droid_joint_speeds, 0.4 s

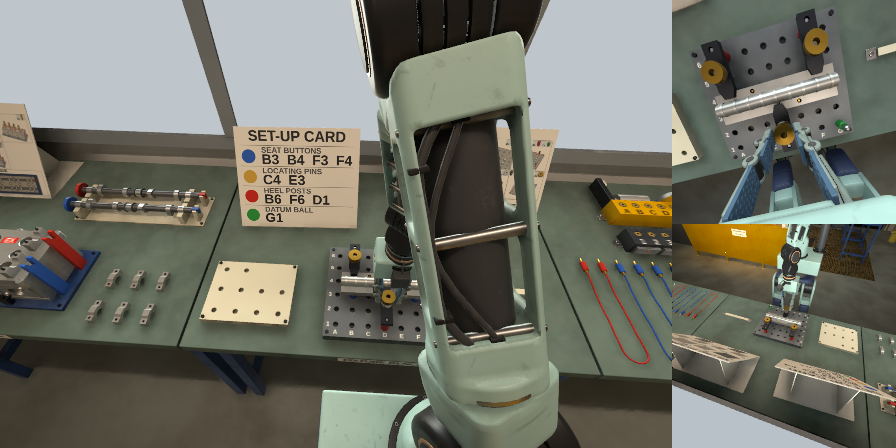R joints -31 31 -26 139 48 18 -38, 338 38 119, 1 0 -100, -1 -100 0, 32. Torso joints 456. Base. Camera -4 139 787, 63 4 -77, 6 -100 0

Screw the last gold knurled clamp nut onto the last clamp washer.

[0.05, 0.02, 0.05, 0.00, 0.03, -0.03, -0.04, 0.83, 0.000, 0.000, 0.000, 0.000]
